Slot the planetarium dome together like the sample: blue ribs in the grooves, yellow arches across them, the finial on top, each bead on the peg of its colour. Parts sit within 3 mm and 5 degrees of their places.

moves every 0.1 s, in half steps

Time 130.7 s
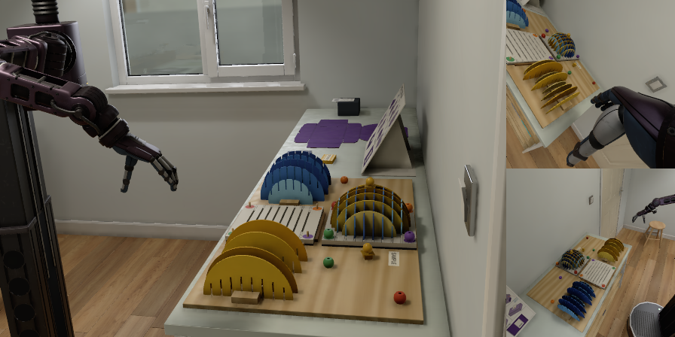C518 R440602534500600500600500509081t513490603i518589604m503590605r489590602l476588586e355536541

R499498503
R499490503
R502476503
R507452507500496500500
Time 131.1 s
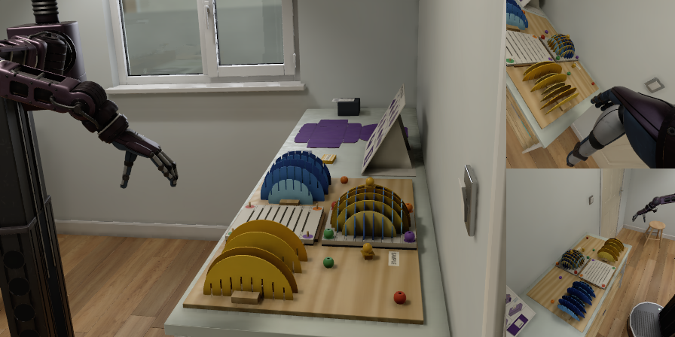C518 R440599534500600500600500509081t513490603i518589604m503590605r489590602l476588586e355536541

R514428515500490500500
R532422527501478497500
R553434544503462493500
R568452553503452491500
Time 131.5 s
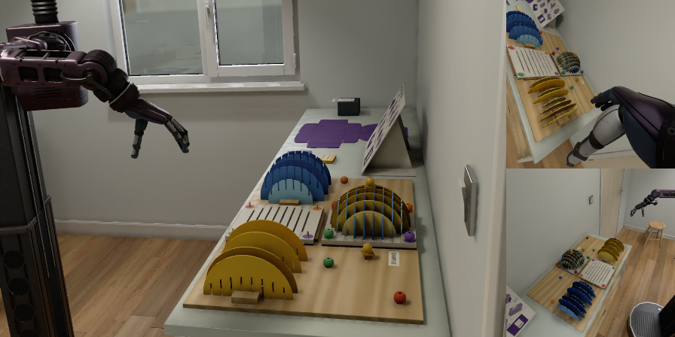C518 R448584540503600502595496530081t513490603i518589604m503590605r489590602l476588586e358537540

R572466556503452491500
R564474551503456493500
R549482542501464494500
R534486530502474496500
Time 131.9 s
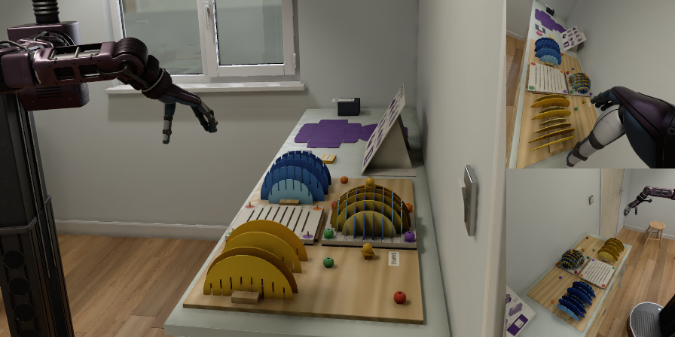C518 R461579550507600505582491557081t513490603i518589604m503590605r489590602l476588586e373540540

R520490520501484497500
R510494512501492497500
hold
R499498503500500500500
hold
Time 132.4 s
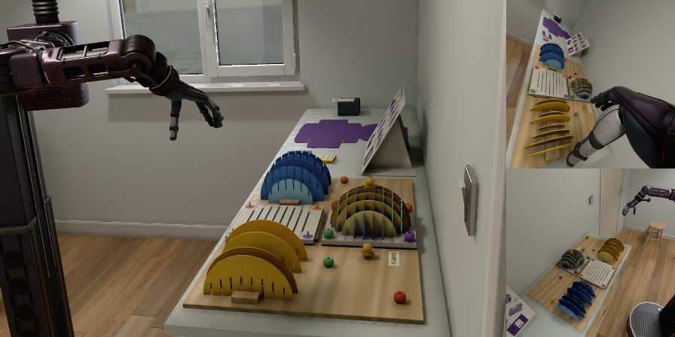C518 R463578551508600506578490561081t513490603i518589604m503590605r489590602l476588586e377541540

Rt503500500i500499500m500499500r500499500l500499500
Rt506513501i500498500m500487500r500491501l500490505
Rt505521502i500487503m500483501r499483503l498487506
R499500503t502533501i501483503m499486502r498483502l496485506
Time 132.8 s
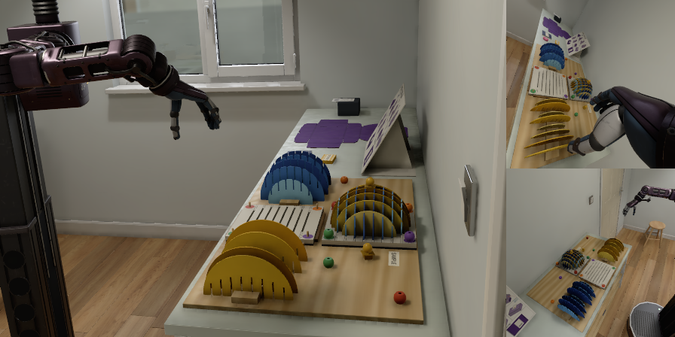C518 R463578551508600506578490561062t518504605i518582606m503576606r489578604l475578591e377541540

Rt501526500i501483502m500483498r498483500l497484504
Ri500483500m500483497r499483499l499484503
Ri499483499m501484496r501483497l502485501
Ri499485498m501485494r502484496l504486500
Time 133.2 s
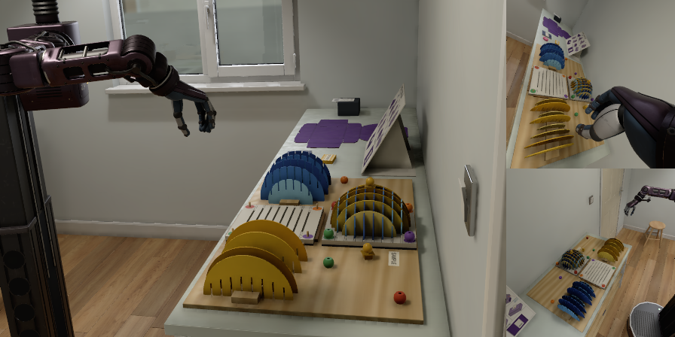C518 R463578551508600506579490561020t518526605i518559607m504557603r488557603l474558594e377541540

Ri500489498m501485493r502485495l505486498
Rm500486492r502485494l505487497
Rm500487491r502486492l505487496
Rm500488490r502487491l505487495
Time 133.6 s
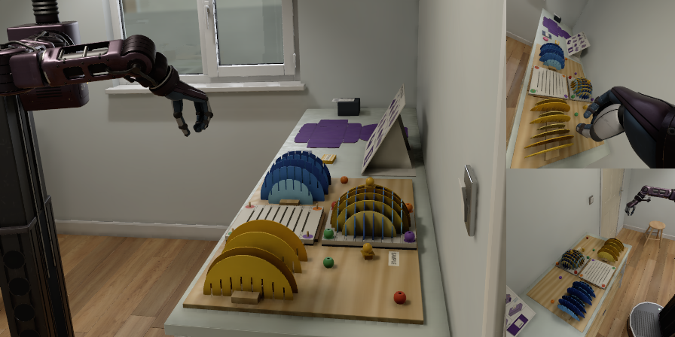C518 R463578551508600506579490561006t519526605i518551605m504539593r491538594l480542591e377541540

Rm500489490r502488490l505488494
Rm500491489r501489490l505489493
Rm501492488r501490489l503492494
Rm501493488r501491488l503495495
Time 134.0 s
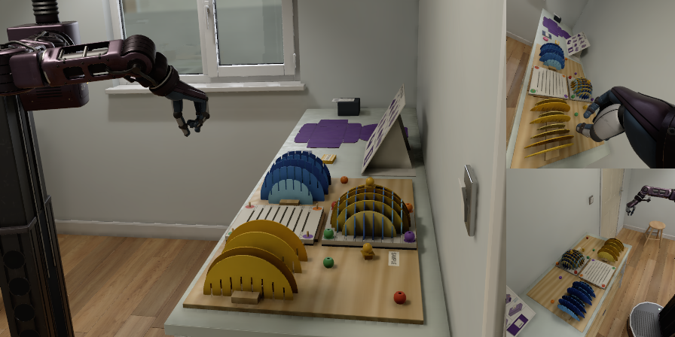C518 R463578551508600506579490561000t519526605i518551605m504528578r492525582l484528583e377541540

R499498506m500495489r501493488l502497496
Rm500497491r501496490l503498496
Rm500500493r500498492l503499496
Rm500501494r500500494l502499496
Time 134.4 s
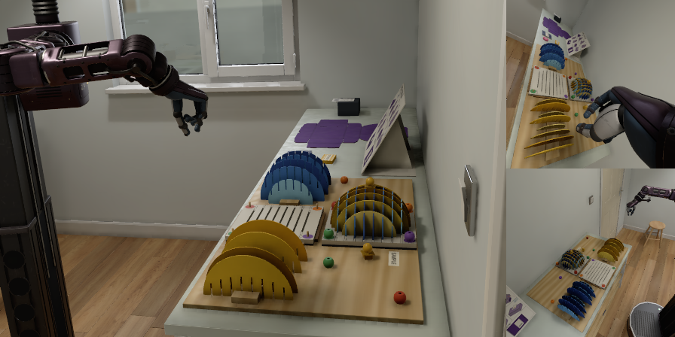C518 R463578552508600506579490561000t519526605i518551605m505524567r493520570l485525578e377541540

Rm500502495r500500494l502499496
R499500503m500502495r500501495l502499496
R499506503m500502496r500501495l502499496e503508501
R499516503m500503496r500502495l502500496e503520501
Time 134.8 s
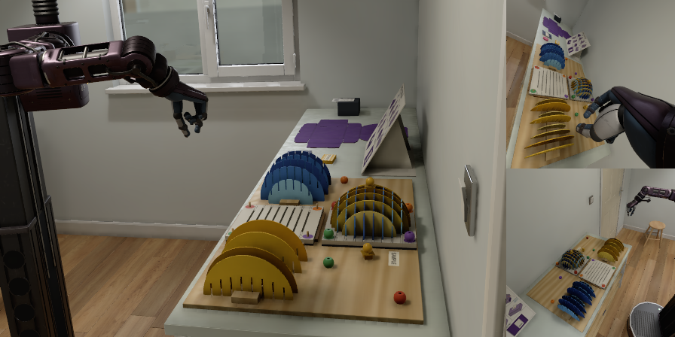C518 R463579552508600506579490561000t519526605i518551605m505527561r493521563l485523573e377542540

R499528503m500503496r500502495l502500496e503532501
R501538502m500503496r499502496l502500496e503540501
R501548502m500503497r499502496l502500495e500544500
R499556503m500503497r499502496l502500495e500546500
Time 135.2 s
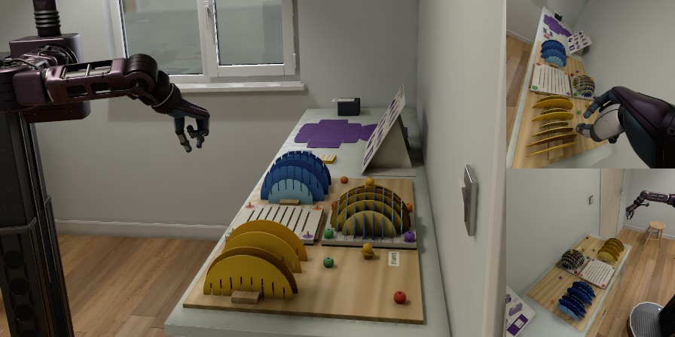C518 R463589551508600506579490561002t519526605i518551605m505531556r493524558l485523567e377550540

R498552504m500503497r500503496l502500495e500546500
R499546503r500503496l501500495e500546500
R499542503r500503497l501501496e503546501
R499542503r499503497l501501496e502546499
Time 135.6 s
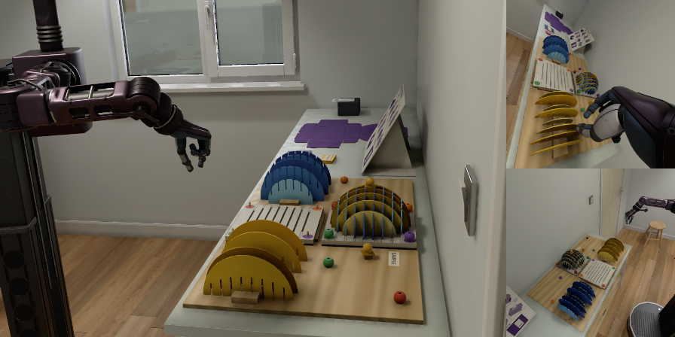C518 R463599551508600506579490561003t519526605i518551605m505533554r493528553l485523561e377559540

R499546503r499503497l501501496e500546500
R499546503r499503497l501501496e500544500
R499540503l501501496e500542500
R499540503r500502499l500502496e500542500
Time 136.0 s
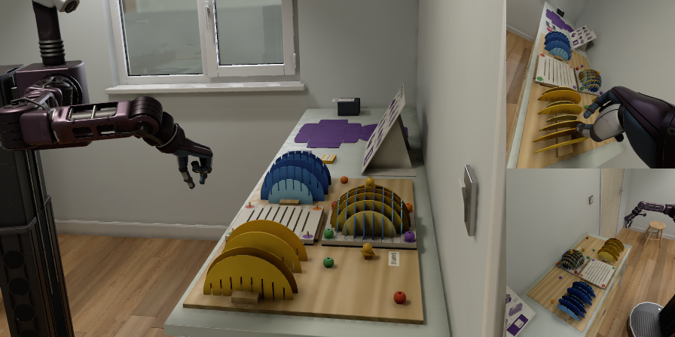C518 R463609551508600506579490561003t519526605i518551605m505533554r492531549l485524557e377569540

R499540503r500501500l500502496e502544499
R499540503l500502496e502544499
R499540503l500502496e503542501
R499540503l500502496e503542501
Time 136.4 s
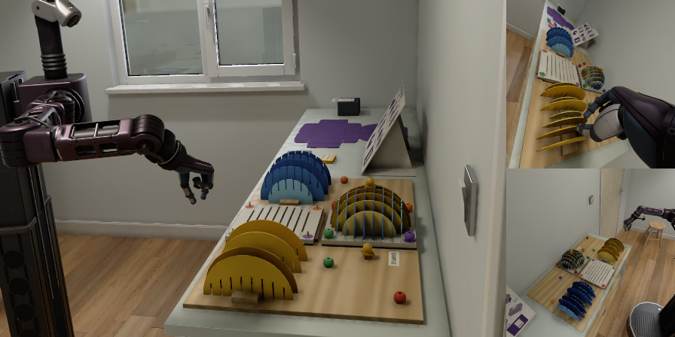C518 R463618552508600506579490561003t519526605i518551605m505533554r492532549l484527552e377578540

R499540503l500502496e503542501
R499534503l500502497e503542501
R499524503l500503497e503536501
Rl500503497e503520501
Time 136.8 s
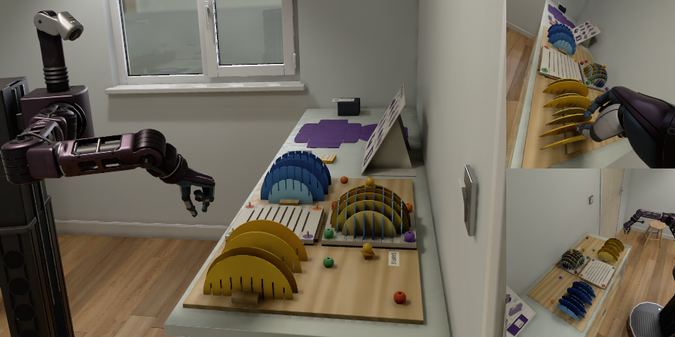C518 R463624552508600506579490561003t519526605i518551605m505533554r492532549l483530548e377587540

Rl499503498
R499500503
hold
hold
hold
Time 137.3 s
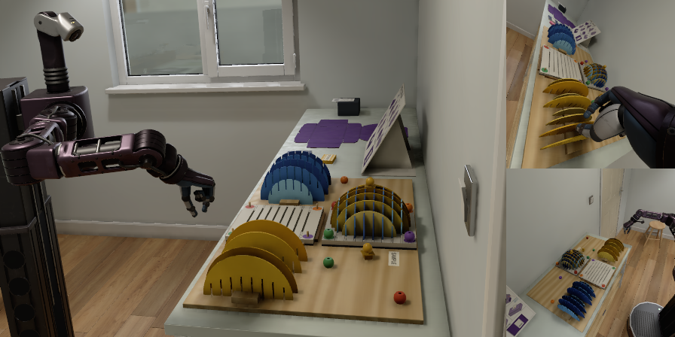C518 R463624552508600506578490561003t519526605i518551605m505533554r492532549l482532546e377587540

B501501504
B504504514
B509508526
B513513539
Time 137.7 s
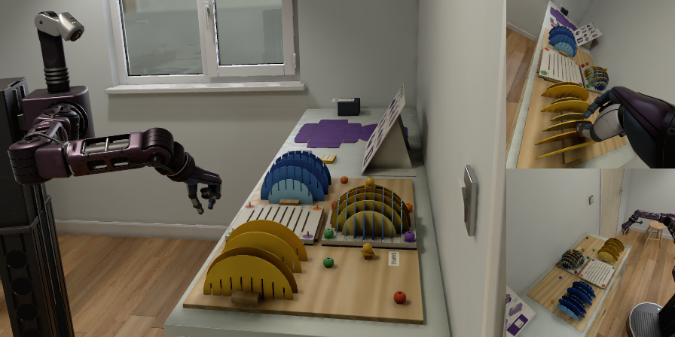C518 R468624558508599506576490564003t519526605i518551605m505533554r492532549l482532546e384587543

B516516549
B518519559
B520522567
B522524573
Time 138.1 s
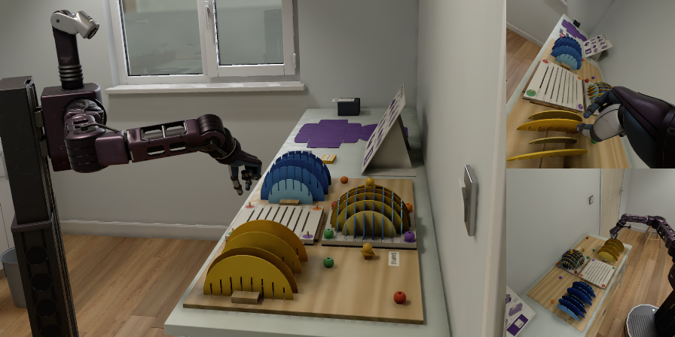C518 R490624589506600508564490576003t519526605i518551605m505533554r492532549l482532546e409587560

B523524575
B524525577
B523525576
B522524573
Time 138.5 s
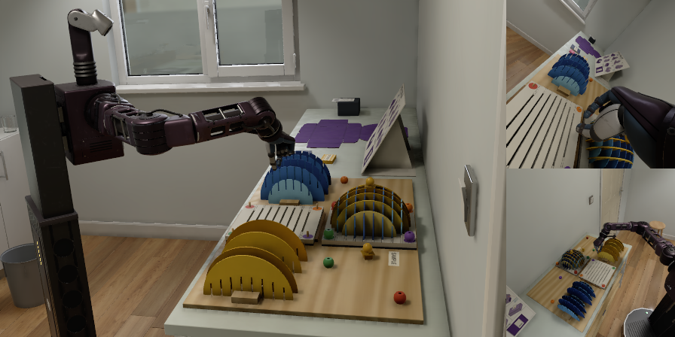C518 R510624636504600509545490589003t519526605i518551605m505533554r492532549l482532546e438587589

B521522566
B519520560
B516516551
B513513542
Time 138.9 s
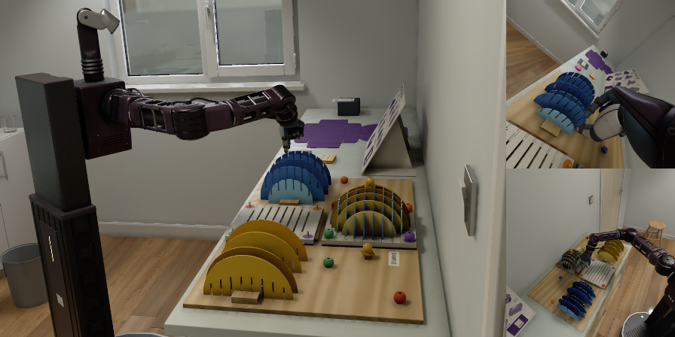C518 R518624676503600509528491596003t519526605i518551605m505533554r492532549l482532546e455587617

B509509530
B505505516
hold
hold
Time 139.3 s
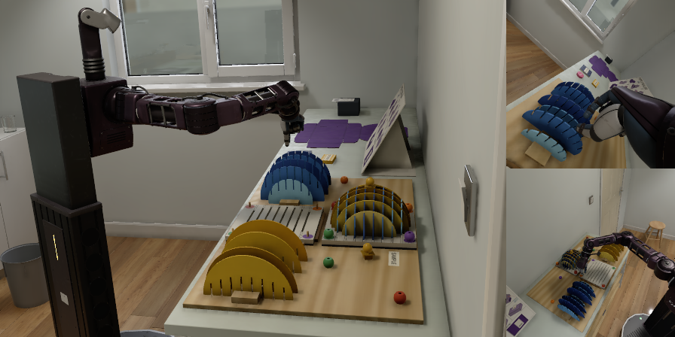C518 R519624689502600509522490597003t519526605i518551605m505533554r492532549l482532546e460587626

hold
hold
hold
hold
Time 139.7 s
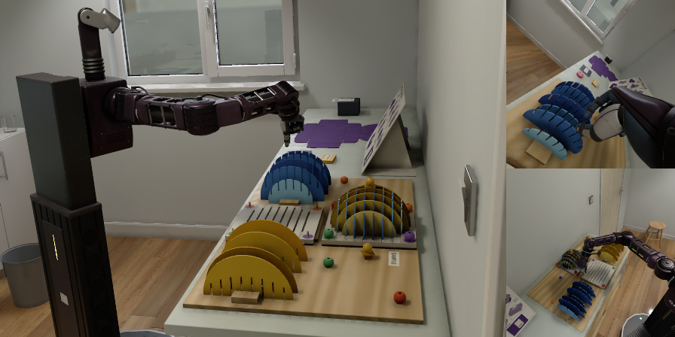C518 R519624689502600509522490597003t519526605i518551605m505533554r492532549l482532546e460587626

hold
hold
hold
hold
R498514501
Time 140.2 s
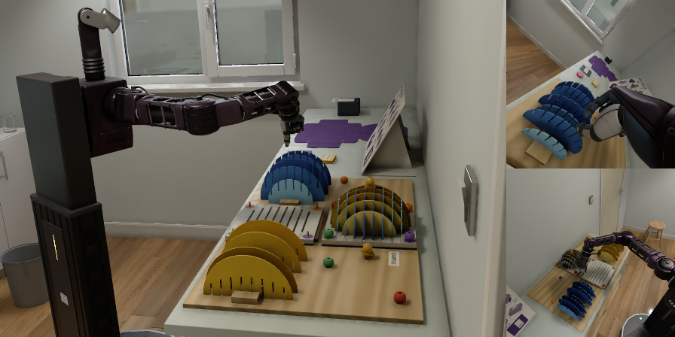C518 R519624689502600510522490597003t519526605i518551605m505533554r492532549l482532546e460587626

R498530501
R499556498
R499574498
R499576498
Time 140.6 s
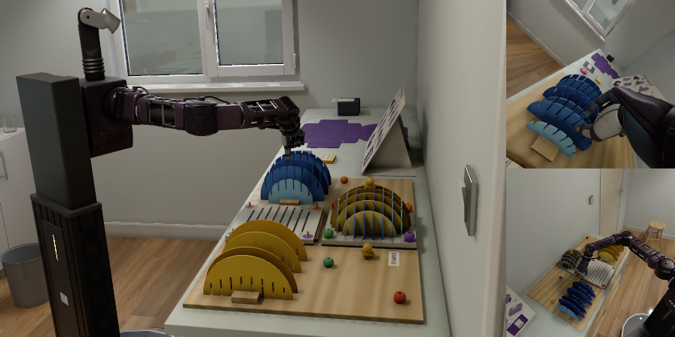C518 R519638688502600510522490597003t519526605i518551605m505533554r492532549l482532546e460588626

R497566499
R497546499
R498528501
R498512501
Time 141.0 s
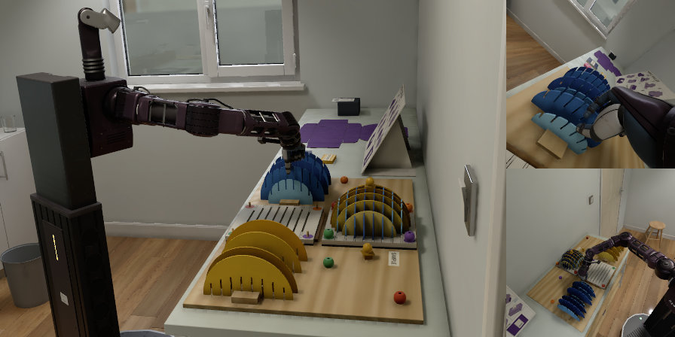C518 R519646688502600510522490597003t519526605i518551605m505533554r492532549l482532546e461589627

hold
hold
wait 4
R497512502
R498524504
